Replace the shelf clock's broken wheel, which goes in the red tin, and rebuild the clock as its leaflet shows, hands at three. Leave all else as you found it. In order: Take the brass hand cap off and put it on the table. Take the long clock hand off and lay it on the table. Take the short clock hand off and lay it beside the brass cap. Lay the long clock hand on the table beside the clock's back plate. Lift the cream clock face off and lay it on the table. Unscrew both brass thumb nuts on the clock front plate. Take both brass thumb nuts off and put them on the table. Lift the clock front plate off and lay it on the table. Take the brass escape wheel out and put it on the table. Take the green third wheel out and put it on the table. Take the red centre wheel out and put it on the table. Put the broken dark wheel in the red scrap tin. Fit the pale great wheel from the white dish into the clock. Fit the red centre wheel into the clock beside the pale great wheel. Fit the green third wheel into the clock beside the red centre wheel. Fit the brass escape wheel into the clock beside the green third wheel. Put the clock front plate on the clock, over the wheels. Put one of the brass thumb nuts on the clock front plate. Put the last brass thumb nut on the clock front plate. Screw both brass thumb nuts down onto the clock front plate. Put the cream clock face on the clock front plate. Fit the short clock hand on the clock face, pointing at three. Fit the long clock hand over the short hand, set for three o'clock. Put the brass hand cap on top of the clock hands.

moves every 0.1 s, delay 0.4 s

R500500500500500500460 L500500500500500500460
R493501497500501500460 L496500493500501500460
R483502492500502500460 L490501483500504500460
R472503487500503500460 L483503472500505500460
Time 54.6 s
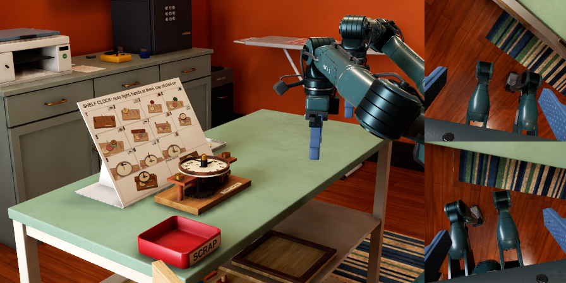C517 R590590608500600500523500597110e627548672 L558596545500600500523500597110e572555472

R463504483500503500460 L478505463500505500460
R458506481500503500460e472497474 L476507460500505500460
R456507481500503500460 L477510460500504500460
R456507481500502501466 L482514468499504500468
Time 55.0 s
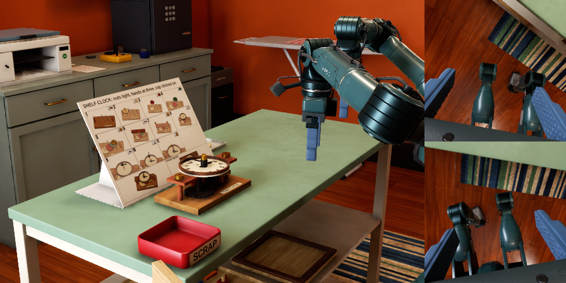C517 R583590605500600500526500597082e622548668 L554597538499600500528500596083e573557467

R456508481500502501500 L487516479499504500500
R456509481500502501500 L493513489500503500500
R456510481500502501500
R458513481500503501500
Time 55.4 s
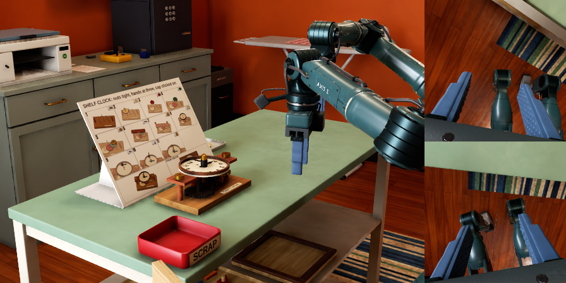C517 R562593596500600500530500595042e609548656 L544602521500600500535500594043e578564456

R461515483500503501500e480510465
R469517486500502501500e485509472 L500500500e502496501
R480517491500502501500
R490512496500502501500
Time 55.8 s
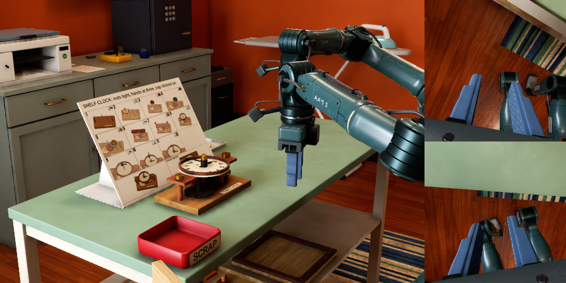C517 R546598588501600500533500594030e598552641 L543604519500600500537500593033e578566455

R496505499
hold
hold
R500500500
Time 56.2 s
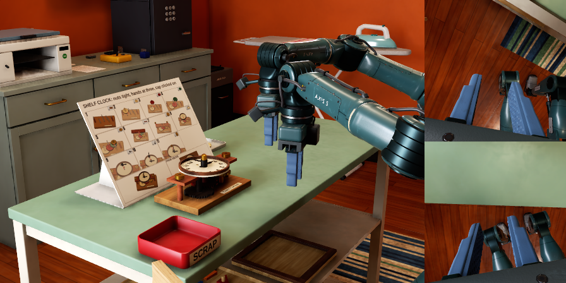C517 R536604584500600500537500593030e593556632 L542604519500600500537500593033e579565455

B503502497
B512508489
B525515479
B536522470
B544526463
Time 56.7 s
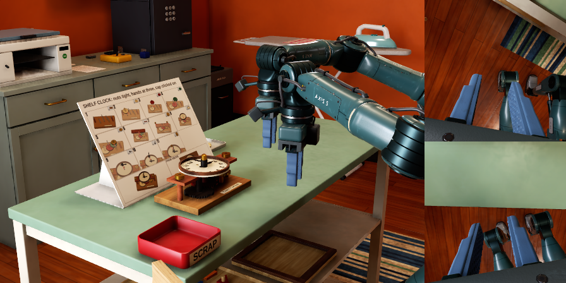C517 R536604584500600500537500593030e593556632 L542604519500600500537500593033e578565455

B549529458
B551530457
B549528459
B543525463
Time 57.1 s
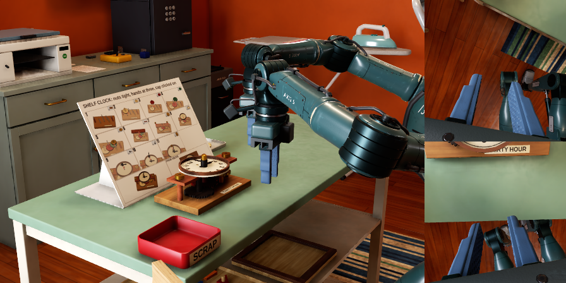C517 R520604591500600500546500589030e583556633 L520604525500600500546500589033e554565457

B535521470
B524515479
B512507489
hold
